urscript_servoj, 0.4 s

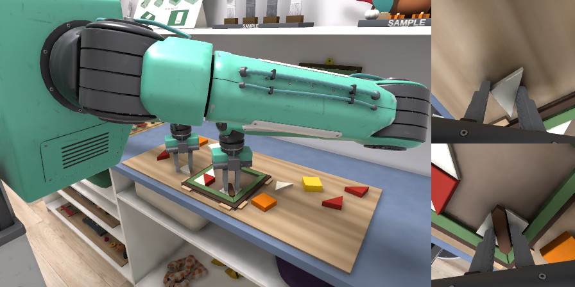R joints 75 48 -103 125 67 -76 36, 419 -185 42, 0 1 -100, 70 -72 -1, 22. L joints 52 24 -78 112 -124 98 131, 438 30 26, 0 0 -100, 75 -66 0, 35. Torso joints 667. Base. Camera -138 -569 484, 72 57 -41, 61 -79 -2
servoj([1.3042, 0.8419, -1.8040, 2.1781, 1.1688, -1.3234, 0.6339]) # right
rq_move(204) # right
servoj([0.9068, 0.4131, -1.3693, 1.9502, -2.1694, 1.7032, 2.2807]) # left
rq_move(175) # left
set_torso([0.667])
set_base([0.000, 0.000, 0.0000])

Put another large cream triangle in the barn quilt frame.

servoj([1.3436, 0.8677, -1.7834, 2.2021, 1.2190, -1.3469, 0.5589]) # right
servoj([0.9473, 0.4078, -1.3368, 1.9884, -2.1138, 1.7568, 2.2815]) # left
rq_move(196) # left
set_base([0.000, 0.000, 0.0002])
